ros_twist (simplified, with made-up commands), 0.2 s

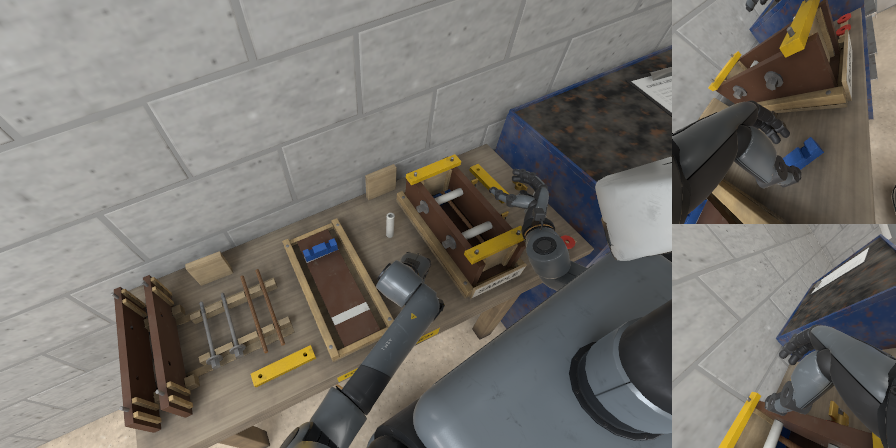R 423 -435 193, 98 3 -21, 3 -100 -1, 61, tips 17 8 124, 27 85 125, 6 86 124, -13 40 66. L 387 -136 48, 0 0 -100, -53 85 0, 49, tips 17 -14 124, 26 -78 125, 6 -79 125, -15 -79 121. Base. Camera 99 185 931, 52 -23 -82, -53 -84 -10

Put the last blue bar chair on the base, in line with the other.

right_twist: {linear: {x: 0.000, y: 0.000, z: 0.000}, angular: {x: 0.00, y: 0.00, z: 0.00}}
right_gripper: {position: 0.061}
right_thumb: {thumb_x: 0.000, thumb_y: 0.000, thumb_z: 0.000}
right_index: {index_x: 0.000, index_y: 0.000, index_z: 0.000}
right_middle: {middle_x: 0.000, middle_y: 0.000, middle_z: 0.000}
right_ring: {ring_x: 0.000, ring_y: 0.000, ring_z: 0.000}
left_twist: {linear: {x: 0.006, y: 0.001, z: -0.047}, angular: {x: 0.00, y: 0.00, z: 0.00}}
left_gripper: {position: 0.042}
left_thumb: {thumb_x: 0.000, thumb_y: -0.012, thumb_z: 0.000}
left_index: {index_x: -0.002, index_y: 0.017, index_z: 0.000}
left_middle: {middle_x: 0.000, middle_y: 0.017, middle_z: 0.000}
left_ring: {ring_x: 0.002, ring_y: 0.017, ring_z: 0.000}
cmd_vel: {linear: {x: 0.000, y: 0.000}, angular: {z: 0.00}}
